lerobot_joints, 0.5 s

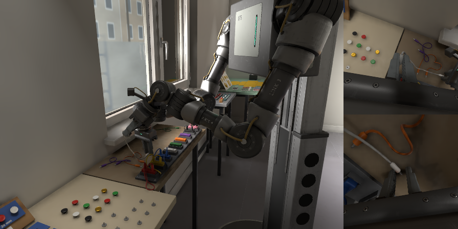R joints 21 -1 -17 73 9 -101 -32, 510 -184 753, -11 -9 -99, 63 -78 0, 22. L joints 20 2 -35 103 2 -78 14, 587 36 939, 65 -21 -73, -35 -93 -5, 8. Torso joints 832. Base. Camera 520 876 1235, -11 -96 -27, -99 12 -2
{"right_j1.pos": 20.8, "right_j2.pos": -1.5, "right_j3.pos": -16.9, "right_j4.pos": 72.5, "right_j5.pos": 8.8, "right_j6.pos": -100.6, "right_j7.pos": -31.6, "right_grip.pos": 20, "left_j1.pos": 20.4, "left_j2.pos": 2.2, "left_j3.pos": -35.4, "left_j4.pos": 103.3, "left_j5.pos": 1.9, "left_j6.pos": -77.8, "left_j7.pos": 14.4, "left_grip.pos": 7, "t1.pos": 831.5, "forward.pos": 0.0, "left.pos": 0.0, "turn_left.pos": 0.0}

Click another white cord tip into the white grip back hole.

{"right_j1.pos": 20.8, "right_j2.pos": -1.5, "right_j3.pos": -16.9, "right_j4.pos": 72.5, "right_j5.pos": 8.8, "right_j6.pos": -100.5, "right_j7.pos": -31.6, "right_grip.pos": 2, "left_j1.pos": 20.4, "left_j2.pos": 2.2, "left_j3.pos": -35.4, "left_j4.pos": 103.3, "left_j5.pos": 1.9, "left_j6.pos": -77.8, "left_j7.pos": 14.4, "left_grip.pos": 0, "t1.pos": 831.5, "forward.pos": 0.0, "left.pos": 0.0, "turn_left.pos": 0.0}
